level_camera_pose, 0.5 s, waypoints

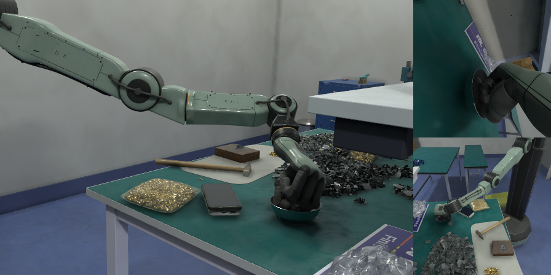R 186 355 856, -37 85 -38, 56 -12 -82, 0, tips 22 46 129, 25 67 131, 8 53 90, -14 49 80. Camera 370, 1 22 98, 100 -4 0
R546589464463585462556488418000t500500500i500500500m500500500r500500500

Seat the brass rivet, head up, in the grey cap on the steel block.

Rt500504499i501495498m500499496r500500496
